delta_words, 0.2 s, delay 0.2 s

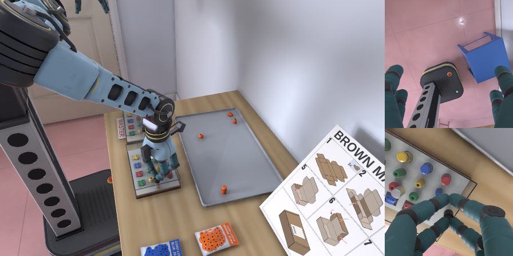R -80 586 501, 0 100 0, 74 0 -67, 0, tips 19 -6 131, 19 7 131, -19 6 131, -19 -7 131. L -464 412 1332, 0 100 0, 100 0 7, 112, tips 19 66 131, 19 -66 131, -19 -66 131, -19 66 131. Base. Camera 660, 1 65 76, 100 -1 0

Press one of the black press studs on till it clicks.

R right 0 open 25t500486500i500513500m500513500r500487500 L right 0 B500500500
